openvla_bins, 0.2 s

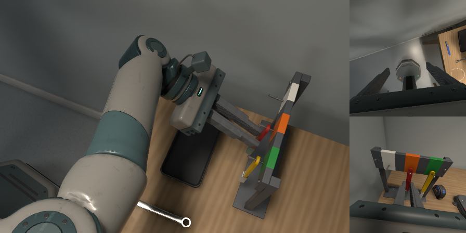R 155 39 621, 80 51 31, -39 84 -37, 15. L -455 -344 528, 3 42 91, 84 48 -25, 128. Camera 732, -3 -42 -91

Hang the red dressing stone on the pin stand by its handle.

128 128 128 128 128 128 83 128 128 128 128 128 128 255
